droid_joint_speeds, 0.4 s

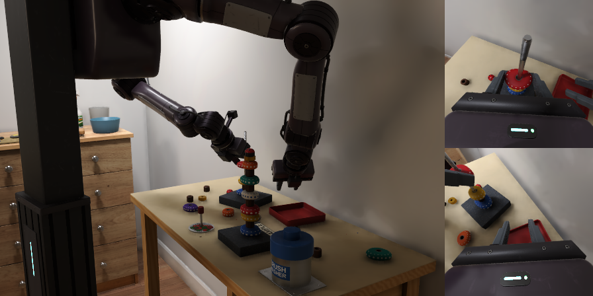R joints 65 53 -122 86 7 5 -111, 514 -191 848, 47 56 -68, 76 -65 0, 40. L joints 45 16 -100 88 21 -76 -96, 497 -31 896, 74 7 -67, 9 -100 0, 60. Torso joints 862. Base. Camera -467 -968 1214, 67 72 -20, 73 -68 -2

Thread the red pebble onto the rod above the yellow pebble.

[0.00, 0.00, 0.00, 0.00, 0.00, 0.00, 0.00, 0.64, -0.07, -0.10, -0.08, -0.27, 0.01, 0.17, 0.09, 0.28, 0.000, 0.000, 0.000, 0.000]
